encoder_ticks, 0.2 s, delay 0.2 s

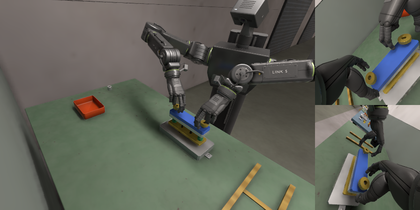R joints 125 53 -120 113 104 -44 5, 499 -143 989, 0 0 -100, 65 76 0, 61, tips 13 2 105, 20 76 106, 5 76 105, -9 34 56, -18 33 50. L joints 116 24 -110 101 81 -53 56, 542 -8 989, 0 0 -100, -89 46 0, 60, tips 12 -3 104, 20 -76 106, 5 -76 105, -8 -34 56, -18 -33 50. Torso joints 640. Camera 1062 68 1368, -74 -40 -54, -51 86 7
3465,2651,679,3336,3236,1548,2108,61,13,2,105,20,76,106,5,76,105,-9,34,56,-18,33,50,3371,2320,793,3198,2972,1450,2689,60,12,-3,104,20,-76,106,5,-76,105,-8,-34,56,-18,-33,50,640

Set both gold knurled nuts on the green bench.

3490,2645,654,3361,3170,1555,2232,55,13,7,105,20,72,106,5,70,105,-9,34,56,-18,33,50,3356,2334,804,3191,3002,1474,2595,53,13,-10,104,20,-72,106,5,-70,105,-9,-34,55,-18,-33,49,640
